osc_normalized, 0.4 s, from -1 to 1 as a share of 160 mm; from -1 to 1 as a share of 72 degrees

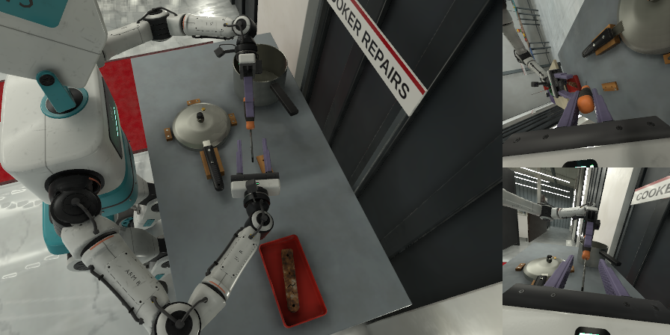R 489 -82 168, 24 97 -7, 97 -24 4, 62. L 516 24 176, -18 -81 -56, 17 54 -83, 29. Base. Camera 301 -604 971, 17 48 -86, 95 -30 2

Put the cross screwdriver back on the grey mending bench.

[0.000, 0.000, 0.000, 0.000, 0.000, 0.000, 0.03, -0.010, -0.005, 0.004, 0.000, 0.000, 0.000, 0.70, 0.000, 0.000, 0.000]
